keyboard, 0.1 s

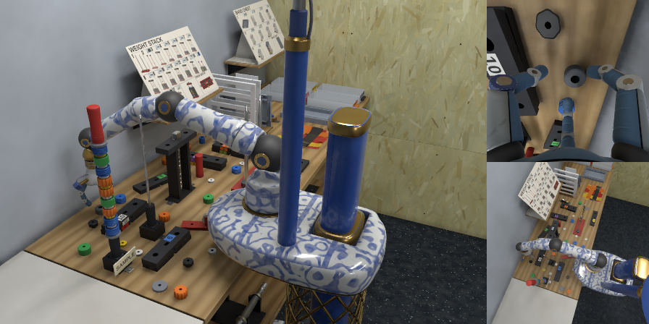R -510 903 1416, 0 100 1, -55 -1 83, 64, tips 0 -41 146, 34 20 146, -34 20 146. Base. Camera 955, 0 46 89, 100 0 0

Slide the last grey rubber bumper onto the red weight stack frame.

> f8 thumb 0 -2 1 index 3 2 1 middle -2 1 1
